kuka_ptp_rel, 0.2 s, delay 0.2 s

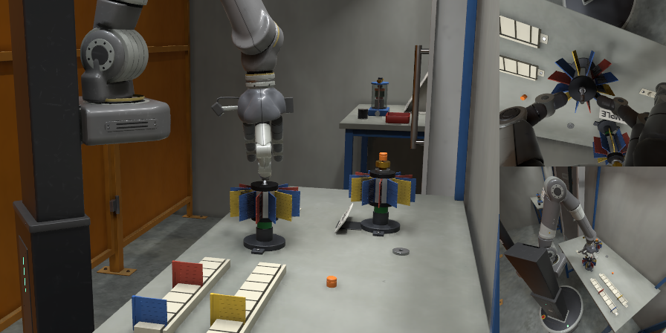R joints 46 13 -5 139 -3 28 -123, 291 -278 1020, 5 -4 -100, 49 87 -1, 49, tips 0 -38 163, 30 124 158, 0 34 162, -30 121 160. Torso joints 871. Base. Camera -358 -1433 1296, 46 87 -20, 88 -47 0

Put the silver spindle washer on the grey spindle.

PTP_REL {A1 -1.69, A2 -1.29, A3 -0.63, A4 -6.10, A5 -4.22, A6 9.42, A7 4.75}
GRIP(39.6)
SET_thumb({thumb_x 0.0, thumb_y 9.2, thumb_z -4.6})
SET_middle({middle_x 0.0, middle_y -1.5, middle_z 0.0})
